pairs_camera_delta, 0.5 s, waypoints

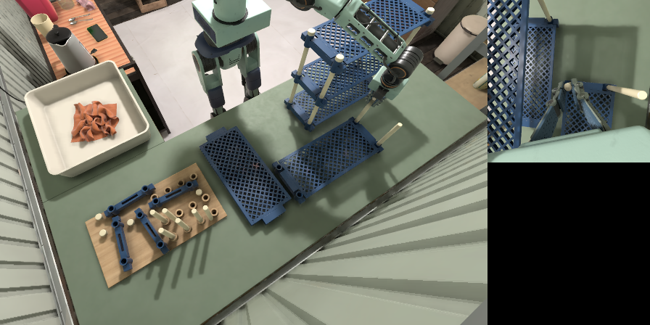R 512 -245 961, 19 14 97, 78 57 -23, 15. Base. Camera 1738, 1 -41 -91

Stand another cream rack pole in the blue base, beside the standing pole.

position x=+0 y=+1 z=+2 rotation rx=-0.5 ry=-0.1 rz=+0.0 grip=+15 | base forward=+0 left=+0 turn_left=+0.0
